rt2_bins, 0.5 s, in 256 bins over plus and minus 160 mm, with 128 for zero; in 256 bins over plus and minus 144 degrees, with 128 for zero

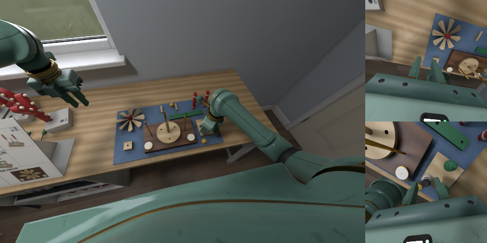R 389 -178 92, 12 12 -99, 71 -71 0, 42. L 500 298 259, 0 0 -100, 0 -100 0, 26. Base. Camera 133 -14 609, 51 -11 -85, -21 -98 0

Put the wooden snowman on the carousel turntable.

0 128 128 111 128 128 128 158 128 128 128 128 128 128 194 128 128 128
